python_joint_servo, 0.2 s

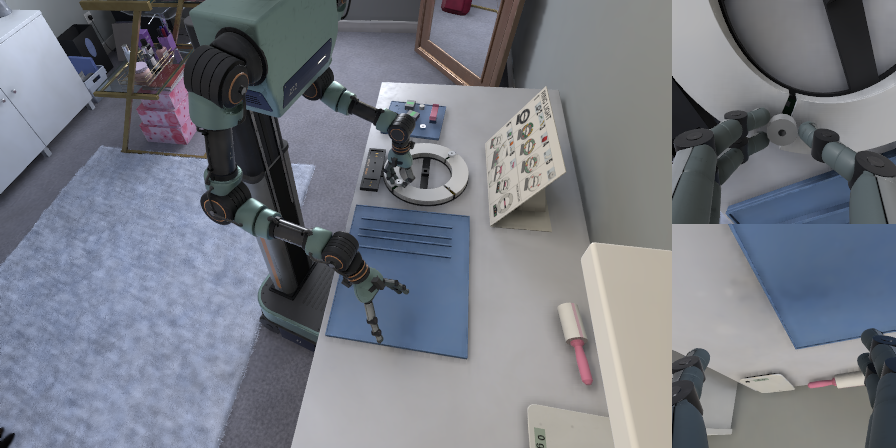R joints -13 10 101 9 -54 -88, 470 -290 137, 55 0 -83, 0 100 0, 126, tips 0 -75 146, 12 74 147, -12 74 147. L joints -22 1 99 1 -77 168, 280 243 45, 0 0 -100, 98 -21 0, 24, tips 0 21 145, 12 -20 147, -12 -20 147. Torso joints 880. Base. Camera 653 -770 1121, -35 53 -77, 88 46 -8
right.servo_j([-0.233, 0.182, 1.764, 0.152, -0.943, -1.529])
right.gripper.move(0.126)
right.move_thumb(0.000, -0.075, 0.146)
right.move_index(0.012, 0.074, 0.147)
right.move_middle(-0.012, 0.074, 0.147)
left.servo_j([-0.382, 0.019, 1.723, 0.017, -1.339, 2.929])
left.gripper.move(0.024)
left.move_thumb(0.000, 0.021, 0.145)
left.move_index(0.012, -0.020, 0.147)
left.move_middle(-0.012, -0.020, 0.147)
torso.move(0.880)
base.move(0.000, 0.000, 0.000)

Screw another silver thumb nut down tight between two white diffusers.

left.servo_j([-0.382, 0.019, 1.723, 0.016, -1.339, 2.925])
left.gripper.move(0.016)
left.move_thumb(0.000, 0.017, 0.145)
left.move_index(0.012, -0.014, 0.147)
left.move_middle(-0.012, -0.016, 0.147)
